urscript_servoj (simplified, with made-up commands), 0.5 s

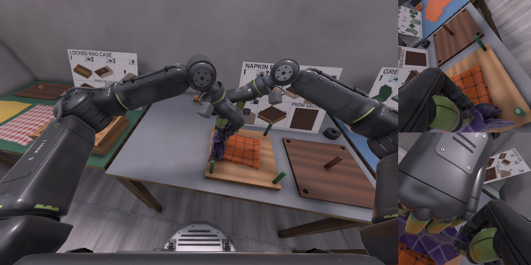R joints 85 48 -74 99 106 -63 -24, 486 -109 164, 2 11 -99, 29 95 11, 0, tips 16 36 125, 21 51 126, 4 51 126, -12 47 122, -28 49 109. L joints 89 14 -75 97 96 -74 -11, 390 -86 166, 2 10 -99, 7 99 11, 0, tips 14 -34 125, 21 -50 125, 4 -49 126, -13 -47 121, -28 -49 109. Torso joints 335. Base. Head 0 48. Camera 102 -2 506, 67 0 -74, 0 -100 0
right: servoj([1.4886, 0.8323, -1.2914, 1.7292, 1.8549, -1.0981, -0.4251])
right: rq_move(255)
right: set_thumb([0.016, 0.036, 0.125])
right: set_index([0.021, 0.051, 0.126])
right: set_middle([0.004, 0.051, 0.126])
right: set_ring([-0.012, 0.047, 0.122])
right: set_little([-0.028, 0.049, 0.109])
left: servoj([1.5590, 0.2422, -1.3130, 1.6916, 1.6826, -1.2910, -0.1944])
left: rq_move(254)
left: set_thumb([0.014, -0.034, 0.125])
left: set_index([0.021, -0.050, 0.125])
left: set_middle([0.004, -0.049, 0.126])
left: set_ring([-0.013, -0.047, 0.121])
left: set_little([-0.028, -0.049, 0.109])
set_torso([0.335])
set_base([0.000, 0.000, 0.0000])
set_head([0.0017, 0.8361])

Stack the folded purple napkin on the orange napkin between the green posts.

right: servoj([1.2777, 1.0756, -1.2460, 1.7457, 2.0163, -1.0166, -0.7738])
right: set_thumb([0.016, 0.051, 0.120])
right: set_index([0.020, 0.043, 0.123])
right: set_middle([0.004, 0.047, 0.124])
right: set_ring([-0.012, 0.048, 0.122])
left: servoj([1.5572, -0.0385, -1.4801, 1.4908, 1.5825, -1.2080, -0.1247])
left: rq_move(255)
left: set_thumb([0.016, -0.052, 0.120])
left: set_index([0.020, -0.044, 0.123])
left: set_middle([0.005, -0.044, 0.123])
left: set_ring([-0.013, -0.048, 0.122])
left: set_little([-0.028, -0.050, 0.109])
set_torso([0.333])
